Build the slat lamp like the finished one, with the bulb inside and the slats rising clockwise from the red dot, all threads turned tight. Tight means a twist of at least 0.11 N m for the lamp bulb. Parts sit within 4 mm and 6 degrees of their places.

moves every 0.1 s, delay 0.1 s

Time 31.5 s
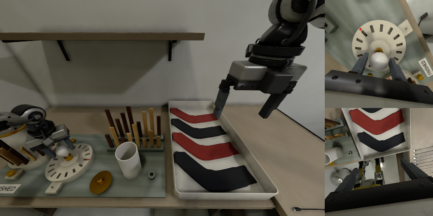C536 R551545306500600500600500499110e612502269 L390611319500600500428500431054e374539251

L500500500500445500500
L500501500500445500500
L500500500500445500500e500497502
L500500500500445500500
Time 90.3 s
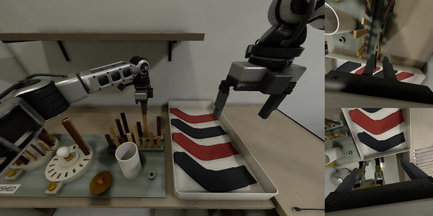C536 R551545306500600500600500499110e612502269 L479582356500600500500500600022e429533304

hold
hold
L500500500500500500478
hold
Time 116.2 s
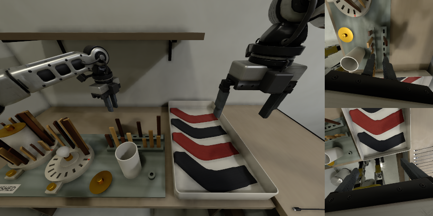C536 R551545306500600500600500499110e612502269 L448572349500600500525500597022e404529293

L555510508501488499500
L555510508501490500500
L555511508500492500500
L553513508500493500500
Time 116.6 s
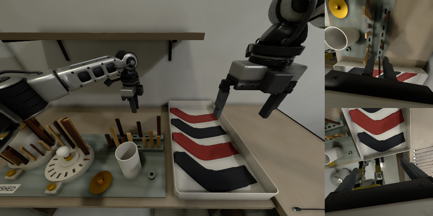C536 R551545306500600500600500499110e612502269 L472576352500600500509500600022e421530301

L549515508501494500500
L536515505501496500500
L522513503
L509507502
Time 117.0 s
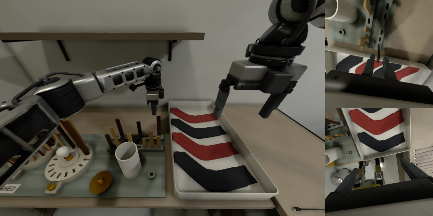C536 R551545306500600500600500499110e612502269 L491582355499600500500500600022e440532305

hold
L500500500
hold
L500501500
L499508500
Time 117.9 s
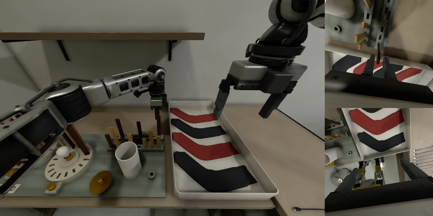C536 R551545306500600500600500499110e612502269 L494589356500600500500500600022e442535305

hold
hold
L500500500500500499478
hold
hold
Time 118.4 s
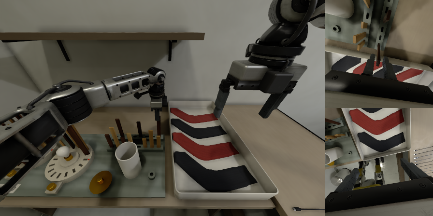C536 R551545306500600500600500499110e612502269 L494591356500600500500500600013e442536305

hold
L500498500
L500488500
L497476501
L482473505500502500500
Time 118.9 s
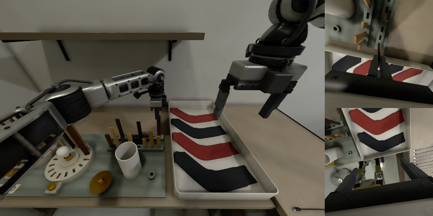C536 R551545306500600500600500499110e612502269 L494589356501600500500500600007e442536305

L464477511500503501500
L452483514499503500500
L448488513499503500500
L446492510500504500500
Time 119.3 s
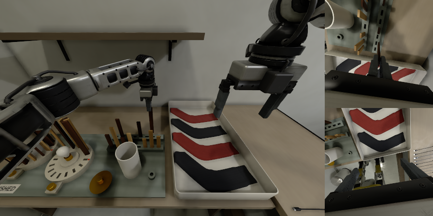C536 R551545306500600500600500499110e612502269 L481579360500600500503500600007e435531305

L445494508501505500500
L445496505500505500500
L445497503500505501500
L445497500500505501500
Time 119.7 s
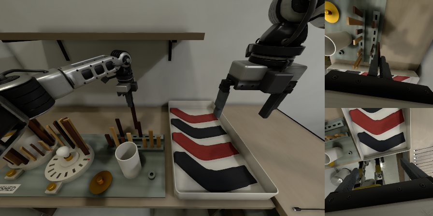C536 R551545306500600500600500499110e612502269 L458576363501600500510500600007e421530301

L445498497500505500500
L445498495500505500500
L445499493500505500500
L445499491500505501500
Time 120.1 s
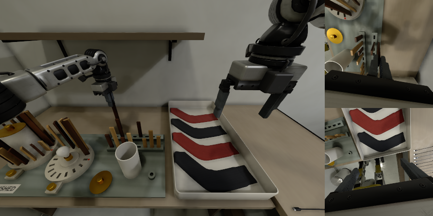C536 R551545306500600500600500499110e612502269 L434575362501600500517500598007e408530295

L445499490500505501500
L446498489500505500500
L446498487500505500500e478496481
L447498485500505500500
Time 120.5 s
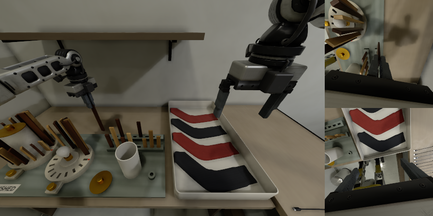C536 R551545306500600500600500499110e612502269 L411575357500600500525500597007e397530287

L448498484500505500500
L448498481499505500500
L449497479499505501500
L451498475500504501500
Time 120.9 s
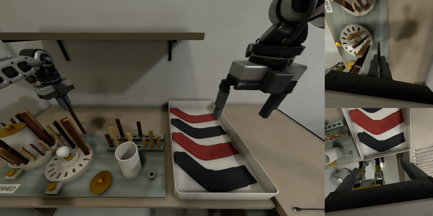C536 R551545306500600500600500499110e612502269 L388574350501600500532500595007e389529279

L455499471500503500500
L466504467500503500500
L479510466
L497516469500501500500
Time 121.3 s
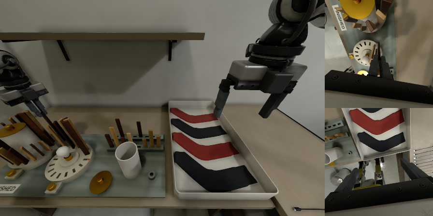C536 R551545306500600500600500499110e612502269 L370574338500600500537500593007e381530267

L510518475
L514515483
L512511491
L507506496
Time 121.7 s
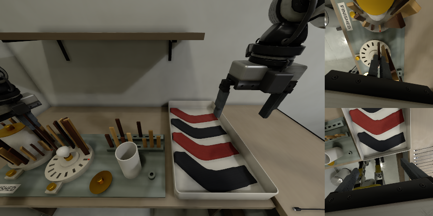C536 R551545306500600500600500499110e612502269 L371581327500600500538500592007e375532255

hold
hold
hold
L498501501
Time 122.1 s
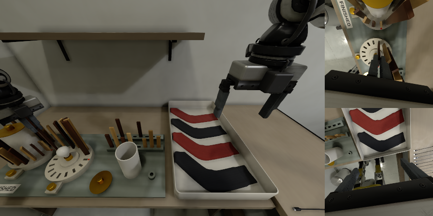C536 R551545306500600500600500499110e612502269 L373582326500600500538500593007e375533254

L496502502
L497503501
L499504501
L500506500
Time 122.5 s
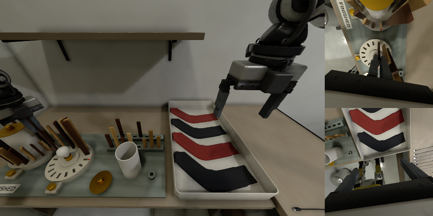C536 R551545306500600500600500499110e612502269 L372583326500600500538500593007e375533254

L500507500
L500505500
L500502500
hold
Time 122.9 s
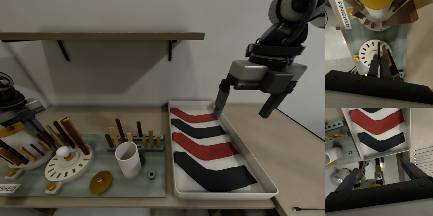C536 R551545306500600500600500499110e612502269 L372585326500600500538500593007e375533254

hold
L500505500
L500509500
L500508500
L500503500500500500510
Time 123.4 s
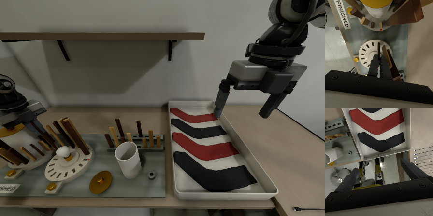C536 R551545306500600500600500499110e612502269 L372588326500600500538500593007e375534254

L500500500500500500506
L500500500
hold
L500498500
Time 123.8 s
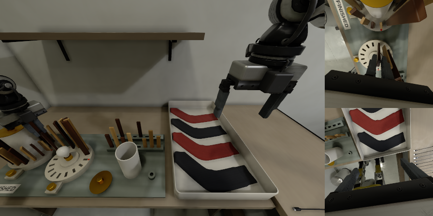C536 R551545306500600500600500499110e612502269 L372588326500600500538500593013e375534254

L500488500
L502477501
L513470505500499500500
L527468509500497500509
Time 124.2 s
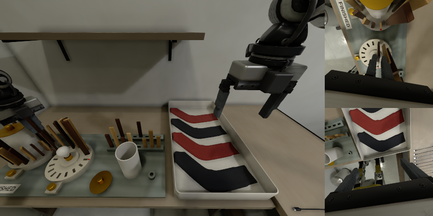C536 R551545306500600500600500499110e612502269 L373582327500600500538500593013e375533255

L538472513500494500500e507490517
L543478514500492500500
L547484514499491500500
L549488513499491500500
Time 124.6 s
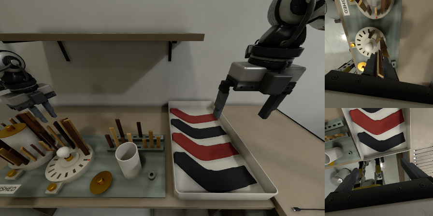C536 R551545306500600500600500499110e612502269 L389571332500600500529500596022e378530261

L550494512500491500500
L550500510500490500500
L550508507500490499500
L549514504500490499500e512501517
